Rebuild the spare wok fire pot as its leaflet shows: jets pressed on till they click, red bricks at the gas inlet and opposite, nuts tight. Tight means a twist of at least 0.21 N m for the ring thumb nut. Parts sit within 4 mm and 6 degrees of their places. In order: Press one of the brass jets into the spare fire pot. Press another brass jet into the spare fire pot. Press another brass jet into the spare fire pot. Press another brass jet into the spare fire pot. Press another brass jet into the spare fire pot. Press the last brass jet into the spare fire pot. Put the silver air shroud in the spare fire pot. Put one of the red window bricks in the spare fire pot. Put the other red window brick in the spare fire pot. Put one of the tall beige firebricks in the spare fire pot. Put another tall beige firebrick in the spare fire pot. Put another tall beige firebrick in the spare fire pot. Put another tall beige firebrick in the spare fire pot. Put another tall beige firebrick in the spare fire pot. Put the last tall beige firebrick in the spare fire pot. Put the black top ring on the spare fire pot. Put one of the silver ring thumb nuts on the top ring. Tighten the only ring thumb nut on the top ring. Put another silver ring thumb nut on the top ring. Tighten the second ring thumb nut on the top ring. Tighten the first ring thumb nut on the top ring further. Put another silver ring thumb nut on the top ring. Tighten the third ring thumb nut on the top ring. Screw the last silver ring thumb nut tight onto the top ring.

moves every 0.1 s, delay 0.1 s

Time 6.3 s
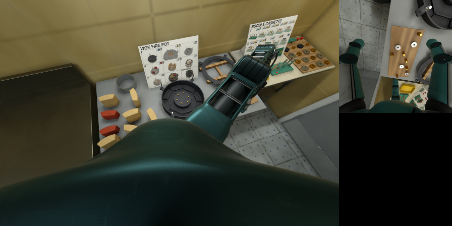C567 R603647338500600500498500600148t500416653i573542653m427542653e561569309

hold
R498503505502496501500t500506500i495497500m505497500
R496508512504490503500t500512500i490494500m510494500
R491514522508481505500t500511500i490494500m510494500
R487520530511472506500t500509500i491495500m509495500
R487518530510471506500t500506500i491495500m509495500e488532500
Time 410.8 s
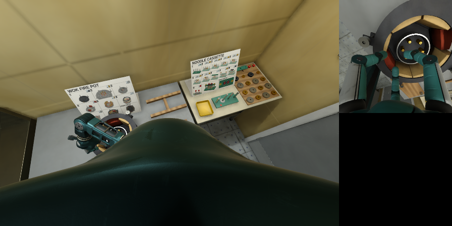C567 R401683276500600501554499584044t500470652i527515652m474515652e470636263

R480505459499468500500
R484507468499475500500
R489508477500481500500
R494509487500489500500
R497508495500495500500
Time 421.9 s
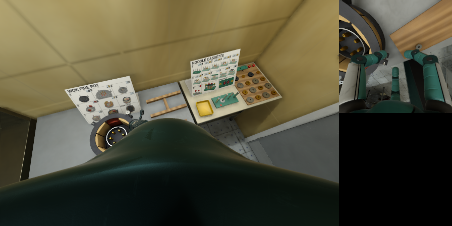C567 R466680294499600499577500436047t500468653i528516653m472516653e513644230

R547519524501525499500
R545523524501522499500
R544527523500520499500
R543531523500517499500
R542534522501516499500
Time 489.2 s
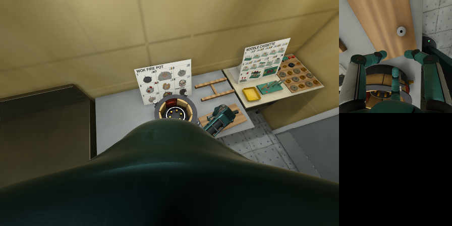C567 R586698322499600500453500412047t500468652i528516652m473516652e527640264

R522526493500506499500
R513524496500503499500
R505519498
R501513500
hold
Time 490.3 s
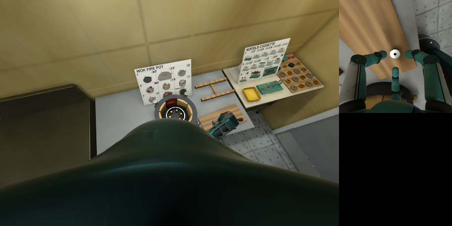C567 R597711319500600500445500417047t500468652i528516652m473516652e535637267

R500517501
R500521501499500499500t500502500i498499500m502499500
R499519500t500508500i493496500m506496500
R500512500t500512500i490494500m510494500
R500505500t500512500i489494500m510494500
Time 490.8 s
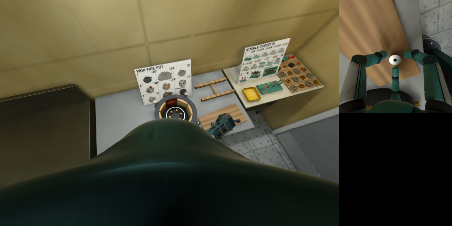C567 R596720319500600499445500417042t500471652i526515653m475515652e538635269

Rt500511500i489494500m510494500
Rt500504498i494497497m505497497
Rt500511493i485491490m516491490
R498497500500499501500t500519488i476486482m525486482
R497490500500497500500t500520489
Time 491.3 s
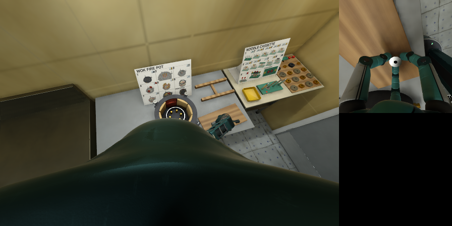C567 R597721319501600499445500417024t500480652i517510652m482510652e539634270

R491483500500491500500m523486485
R484477499500484500500i477487485
R475470499500475500500t500520489i476486484m525486484
R467467498500467501500t500523486i473484480m528484480
R460467498500460501500t500526484i470482477m531482477
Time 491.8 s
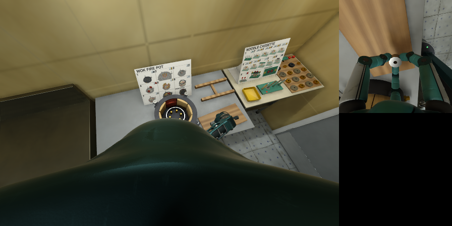C567 R590712319501600499465500406022t500481652i517510651m483510651e531639265

R457467498500456501500t500527483i468481475m532481475
R455468498500455501500t500527484
R455468498500455501500
R458473498499458501500
R463479499499462502500
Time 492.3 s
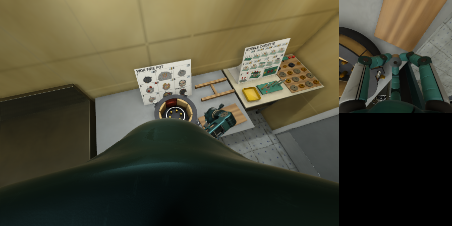C567 R568695317502600500539500408022t500481651i517510651m483510651e523642260

R471487499499470502500
R479493500499478501500
R487500500500487501500
R494503500500494501500
R498503500
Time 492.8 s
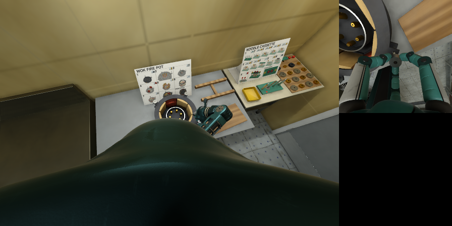C567 R555689317501600500577499436022t500481651i517510651m483510651e521642261

hold
hold
R500500500
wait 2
R500500500500499500500i469481476m531481475
Ri469481476m531480475
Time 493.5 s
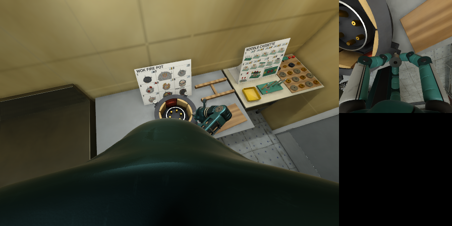C567 R554689317500600500578500438022t500481651i517510651m483510651e521642261

Ri469481476m531480476
Ri469481476m531480476
Ri469481476m531480476
R500502500i469481476m531480476
R500505500i469481476m531480476
R500509500i469481476m531480476
R500511500i469481476m531480476
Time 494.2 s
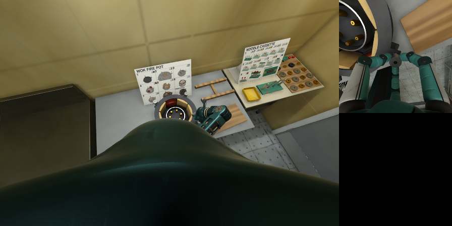C567 R554691317500600500579500438022t500481651i517510651m483510651e521642261

R500509500i469481476m531480476
R500506500500501500500i469481476m531480476
R500502501500503500500i469481476m531480475
R500501501500509500500i469481476m531480475
R501501501500529500500i469481476m531480475
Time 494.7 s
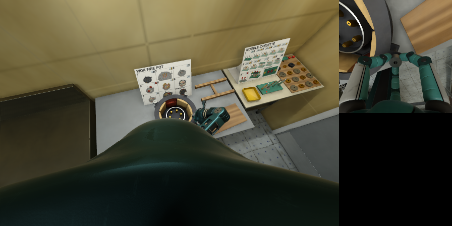C567 R554694317500600500577500436022t500481651i517510651m483510651e520643261

R501501501500549500500i469481477m531480476
R501501500500559500500i469481477m531480476
R500501500500561499500i469481477m531480476
R500501500500559499500i469481477m531480476
R501501500500556499500i469481477m531480476
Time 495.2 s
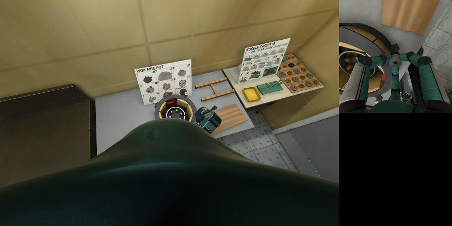C567 R554694317500600499498499400022t500481651i517510651m483510651e511645252

R501501500501538500500i469481476m531480475
R501501500501517499500i469481476m531480475
Ri469481477m531480476
Ri469481477m531479476
Ri469481477m531479476
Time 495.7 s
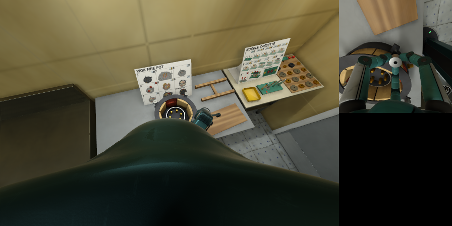C567 R554694317500600501455501411022t500481651i517510651m483510651e507645249

Ri469481477m531479476
Rt500523487i473483481m527482480
R501499500500494500500t500510496i488492494m512492494
R500498500499485500500t500499500i500500501m500500501
R500498500499469500500t500499500i501500500m499500500
R500499500499453501500t500499499i501501499m499501499
R500499500500443501500t500499499i501501499m499501499
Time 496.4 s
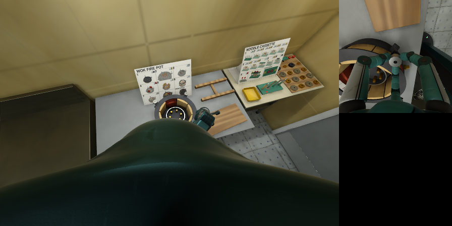C567 R554694317500600499476499403026t500478652i518511652m482511652e508645249

R500499501501439500500t500497500i503502500m496502500
R501500501501438500500t500494500i506504500m494503501
R501500501500439500500t500498501i501501501m498501501
R501500500500462501500t500506501i494497501m505497501
R500500500499493501500t500510501i491495501m509495501
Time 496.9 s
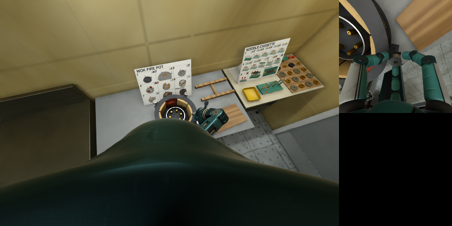C567 R554694317501600500573500432037t500473652i523513652m477513652e519643259

R500501499499525501500t500511500i490494500m510494500
R500501499499547500500t500504497i494497496m506497496
R499501499500559500500t500515491i481489487m521488486
R499501499500562499500t500525483i469482475m532481474
R499500499500561499500t500528483i467481473m534480473
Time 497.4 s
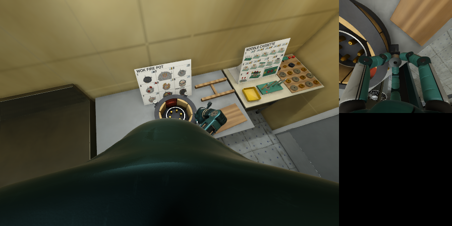C567 R554694317500600499537500407023t500480652i517510652m482510652e514644255

R499499499500559499500t500526484
R499498500501541499500t500514493i482490489m519489489
R498498500502511499500t500499500i500500501m500500501
R498498500501481499500i501500500m499500500
R499498500500459500500t500499500i501501500m499501500
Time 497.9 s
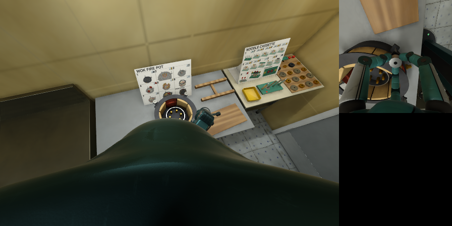C567 R554694317500600500463500407023t500480651i517510652m482510652e507645249

R499499500499446500500t500499499i501501499m499501499
R500500500500440500500t500498500m498501500
R501500500500438500500t500492500i507504500m494504500
R501500501500438500500t500493501i507504500
R501500501500453501500t500505501i501501500m505497500
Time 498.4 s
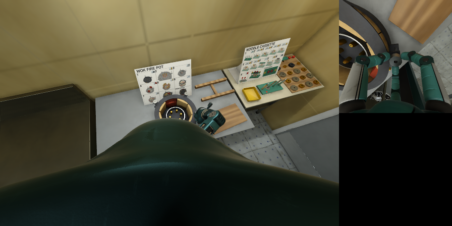C567 R554694317500600500542499409030t500477651i520512652m480512652e516644256

R500500501500484501500t500510500i501500500m510494500
R500501500500516501500t500512500i501500500m510494500
R500500499500542500500t500503498i495497498m505497497
R500500499500556500500t500512493i480488491m519489488
R500501500500562499500t500523485i468482480m530483476
